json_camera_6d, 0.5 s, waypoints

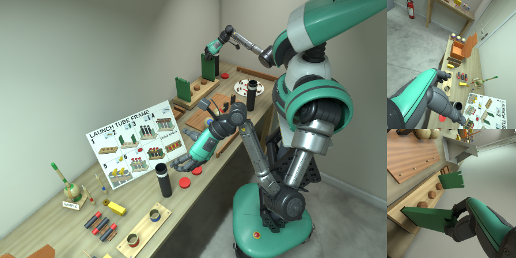R 95 -463 1684, -42 34 84, -59 60 -54, 14, tips 16 29 124, 24 58 125, 6 58 125, -10 43 55, -22 42 51. L -42 60 808, -64 6 77, 28 -91 30, 96, tips 15 12 123, 21 -106 124, 4 -106 125, -13 -107 122, -28 -104 102. Base. Camera 1057, -6 -71 -70
{"right": {"position": [0.095, -0.463, 1.684], "rotation": [0.686, 0.726, 0.049, -0.593, 0.597, -0.540], "gripper": 0.014, "thumb": [0.016, 0.029, 0.124], "index": [0.024, 0.058, 0.125], "middle": [0.006, 0.058, 0.125], "ring": [-0.010, 0.043, 0.055], "little": [-0.022, 0.042, 0.051]}, "left": {"position": [-0.042, 0.060, 0.808], "rotation": [-0.721, -0.406, -0.562, 0.276, -0.912, 0.305], "gripper": 0.096, "thumb": [0.015, 0.012, 0.123], "index": [0.021, -0.106, 0.124], "middle": [0.004, -0.106, 0.125], "ring": [-0.013, -0.107, 0.122], "little": [-0.028, -0.104, 0.102]}, "base": [0.000, 0.000, 0.000]}

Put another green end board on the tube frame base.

{"right": {"position": [0.096, -0.452, 1.695], "rotation": [0.685, 0.727, 0.048, -0.594, 0.596, -0.541], "gripper": 0.000, "thumb": [0.017, 0.042, 0.121], "index": [0.022, 0.051, 0.123], "middle": [0.006, 0.053, 0.123], "ring": [-0.010, 0.043, 0.055], "little": [-0.022, 0.042, 0.051]}, "left": {"position": [-0.042, 0.060, 0.808], "rotation": [-0.721, -0.405, -0.562, 0.276, -0.912, 0.304], "gripper": 0.096, "thumb": [0.015, 0.012, 0.123], "index": [0.021, -0.106, 0.124], "middle": [0.004, -0.106, 0.125], "ring": [-0.013, -0.107, 0.122], "little": [-0.028, -0.104, 0.102]}, "base": [0.000, 0.000, 0.000]}
